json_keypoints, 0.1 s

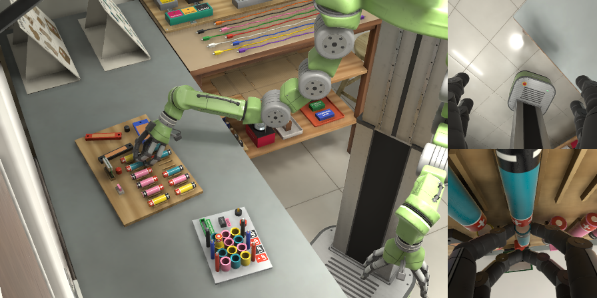R 507 -627 41, 68 -19 -71, 35 93 9, 15, tips 18 -14 147, 18 16 146, -18 6 143, -18 -6 144. L 491 273 160, 0 0 -100, 31 -95 0, 126, tips 18 74 147, 18 -74 147, -18 -74 147, -18 74 147. Base. Camera 1392 462 1415, -55 -46 -70, -63 78 -1
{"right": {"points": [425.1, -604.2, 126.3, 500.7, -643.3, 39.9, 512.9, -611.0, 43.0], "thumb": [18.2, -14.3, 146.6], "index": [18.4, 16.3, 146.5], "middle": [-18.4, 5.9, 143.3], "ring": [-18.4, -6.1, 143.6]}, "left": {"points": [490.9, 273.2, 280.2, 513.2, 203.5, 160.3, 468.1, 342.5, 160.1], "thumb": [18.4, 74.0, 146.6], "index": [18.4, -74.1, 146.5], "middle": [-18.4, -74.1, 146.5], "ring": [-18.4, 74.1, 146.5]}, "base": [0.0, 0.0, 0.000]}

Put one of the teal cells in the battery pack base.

{"right": {"points": [427.4, -597.7, 142.2, 505.4, -630.8, 56.6, 512.0, -612.0, 57.7], "thumb": [18.2, -5.4, 143.2], "index": [18.4, 1.2, 140.4], "middle": [-18.4, 1.9, 141.5], "ring": [-18.4, -1.3, 141.7]}, "left": {"points": [490.9, 273.0, 280.2, 513.3, 203.4, 160.3, 468.2, 342.3, 160.2]}, "base": [-0.1, 0.1, 0.000]}
